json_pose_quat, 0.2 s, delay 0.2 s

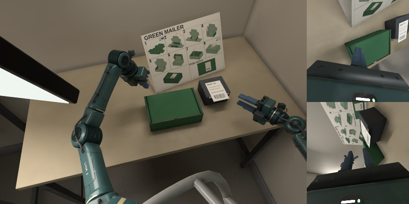R 638 -94 137, 48 86 -16, -12 -12 -99, 30. L 609 319 156, 23 -34 -91, -7 -94 33, 0. Base. Camera 69 82 857, 54 21 -82, 27 -96 -7
{"right": {"position": [0.638, -0.094, 0.137], "rotation": [0.630, -0.732, 0.210, -0.150], "gripper": 0.030}, "left": {"position": [0.609, 0.319, 0.156], "rotation": [0.172, 0.978, -0.016, 0.119], "gripper": 0.000}, "base": [0.000, 0.000, 0.000]}

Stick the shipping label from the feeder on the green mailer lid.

{"right": {"position": [0.652, -0.062, 0.085], "rotation": [0.629, -0.732, 0.213, -0.152], "gripper": 0.027}}
